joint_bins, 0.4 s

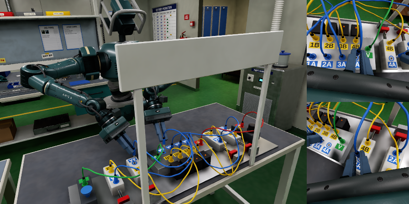R joints 94 53 -113 100 70 -28 25, 577 -192 109, 57 40 -72, 57 -82 0, 10. L joints 91 6 -108 86 45 -63 89, 577 -57 113, 69 -12 -71, -17 -98 0, 10. Torso joints 380. Base. Camera 1161 -384 530, -83 42 -36, 46 89 -4

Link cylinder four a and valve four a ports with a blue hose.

124 128 129 128 120 132 134 1 125 127 126 128 121 128 132 1 128 128 128 128
